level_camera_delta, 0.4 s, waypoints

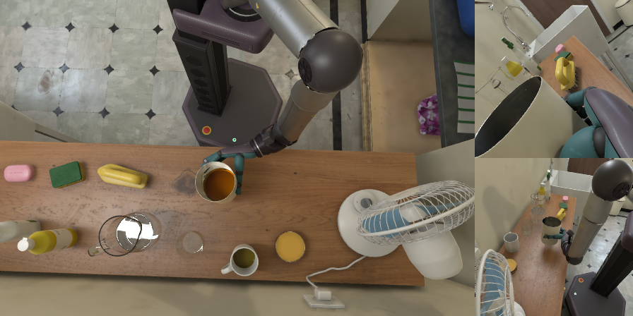R -58 849 79, -41 23 -88, -90 8 44, 96, tips 13 -15 122, 21 107 124, 4 101 126, -13 101 121, -28 97 106. Camera 976, -1 99 17, 100 1 0

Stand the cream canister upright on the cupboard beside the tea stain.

R440545541505518508493t503547505i500474505m501487500r500493501
